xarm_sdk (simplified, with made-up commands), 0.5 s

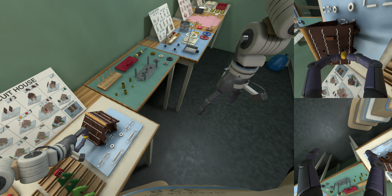R 294 -331 311, 0 0 -100, -11 99 0, 123, tips 0 -70 146, 0 70 147. L 415 186 101, 63 -36 -69, -49 51 -71, 11, tips 0 16 130, 0 -12 130. Base. Camera 90 -21 673, 63 -17 -76, -26 -97 0
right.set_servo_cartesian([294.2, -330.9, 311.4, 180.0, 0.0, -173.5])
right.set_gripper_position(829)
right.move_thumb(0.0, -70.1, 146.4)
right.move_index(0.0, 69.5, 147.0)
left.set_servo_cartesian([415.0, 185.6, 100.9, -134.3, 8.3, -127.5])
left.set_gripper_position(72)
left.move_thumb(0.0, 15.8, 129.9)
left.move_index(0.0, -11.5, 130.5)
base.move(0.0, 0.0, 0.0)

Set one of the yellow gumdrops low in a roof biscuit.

right.set_servo_cartesian([294.2, -331.1, 311.3, 180.1, 0.0, -173.5])
right.set_gripper_position(828)
right.move_thumb(0.0, -69.7, 146.3)
left.set_servo_cartesian([415.7, 185.8, 101.2, -129.0, 7.3, -128.3])
left.set_gripper_position(0)
left.move_thumb(0.0, 12.7, 127.7)
left.move_index(0.0, -4.6, 126.6)
base.move(0.2, 0.1, 0.0)
